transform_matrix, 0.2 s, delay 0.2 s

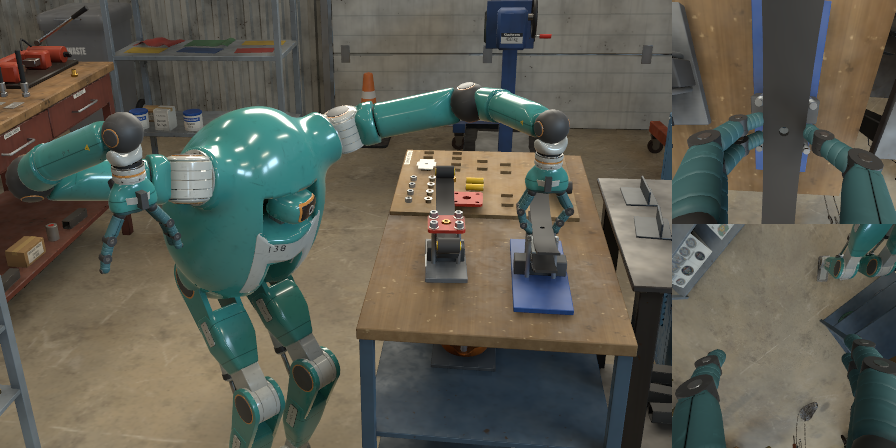R 270 -459 232, 0 0 -100, 0 100 0, 126, tips 0 -75 146, 12 74 147, -12 74 147. L 622 336 127, -2 1 -100, 79 61 -1, 39, tips 0 28 145, 12 -27 146, -12 -28 146. Base. Camera 1523 -1088 886, -68 61 -41, 68 73 -4
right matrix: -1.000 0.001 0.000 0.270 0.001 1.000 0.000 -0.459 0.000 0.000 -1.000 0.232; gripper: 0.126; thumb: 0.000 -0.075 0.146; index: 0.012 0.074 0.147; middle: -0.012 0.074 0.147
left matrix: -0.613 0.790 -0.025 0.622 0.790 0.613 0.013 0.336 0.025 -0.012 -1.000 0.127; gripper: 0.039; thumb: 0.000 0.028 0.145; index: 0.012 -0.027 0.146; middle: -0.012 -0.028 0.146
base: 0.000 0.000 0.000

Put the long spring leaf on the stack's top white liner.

right matrix: -1.000 0.001 0.000 0.269 0.001 1.000 0.001 -0.459 0.000 0.001 -1.000 0.232
left matrix: -0.612 0.790 -0.024 0.622 0.790 0.613 0.013 0.336 0.025 -0.011 -1.000 0.119; gripper: 0.024; thumb: 0.000 0.001 0.134; index: 0.012 -0.005 0.139; middle: -0.012 -0.006 0.140
